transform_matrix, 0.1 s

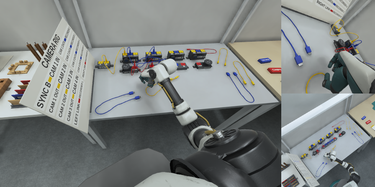R 513 -333 819, 1 -4 -100, 93 36 0, 8, tips 17 30 106, 18 63 108, 7 43 74, -10 40 66, -21 39 60. Base. Head -29 50. Camera 88 -41 1403, 52 -31 -80, -48 -88 3
matrix: -0.364 0.931 0.012 0.513 0.930 0.364 -0.039 -0.333 -0.041 -0.003 -0.999 0.819; gripper: 0.008; thumb: 0.017 0.030 0.106; index: 0.018 0.063 0.108; middle: 0.007 0.043 0.074; ring: -0.010 0.040 0.066; little: -0.021 0.039 0.060
base: 0.000 0.000 0.000
head: -0.499 0.867

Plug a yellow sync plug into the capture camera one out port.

matrix: -0.364 0.931 0.015 0.513 0.931 0.364 -0.031 -0.333 -0.034 0.003 -0.999 0.824; index: 0.017 0.064 0.108; middle: 0.007 0.043 0.075; ring: -0.010 0.041 0.066
